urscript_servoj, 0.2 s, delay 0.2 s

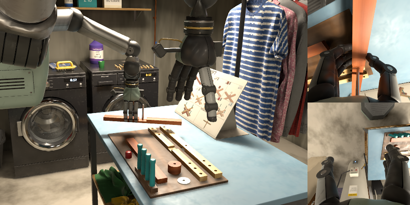R joints -14 133 24 125 -67 36 57, 415 -336 379, 0 0 -100, 0 100 0, 126, tips 0 -75 145, 23 74 147, 0 74 147, -23 74 147. L joints 94 57 -118 89 -65 2 7, 520 414 84, 0 0 -100, 42 91 0, 30, tips 0 26 145, 23 -22 146, 0 -22 146, -23 -22 147. Torso joints 800. Base. Camera 82 -922 580, 36 89 -29, 93 -37 2
servoj([-0.2451, 2.3219, 0.4270, 2.1799, -1.1646, 0.6238, 1.0022]) # right
rq_move(0) # right
set_thumb([0.000, -0.075, 0.145]) # right
set_index([0.023, 0.074, 0.147]) # right
set_middle([0.000, 0.074, 0.147]) # right
set_ring([-0.023, 0.074, 0.147]) # right
servoj([1.6322, 1.0034, -2.0593, 1.5541, -1.1357, 0.0407, 0.1191]) # left
rq_move(194) # left
set_thumb([0.000, 0.026, 0.145]) # left
set_index([0.023, -0.022, 0.146]) # left
set_middle([0.000, -0.022, 0.146]) # left
set_ring([-0.023, -0.022, 0.147]) # left
set_torso([0.800])
set_base([0.000, 0.000, 0.0000])

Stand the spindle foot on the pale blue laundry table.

servoj([-0.2505, 2.3192, 0.4253, 2.1832, -1.1607, 0.6156, 1.0052]) # right
servoj([1.6159, 1.0678, -2.0411, 1.5275, -1.1344, 0.0410, 0.3321]) # left
rq_move(224) # left
set_thumb([0.000, 0.000, 0.134]) # left
set_index([0.023, -0.009, 0.141]) # left
set_middle([0.000, -0.009, 0.142]) # left
set_ring([-0.023, -0.008, 0.142]) # left
set_torso([0.803])
set_base([0.000, 0.000, -0.0002])
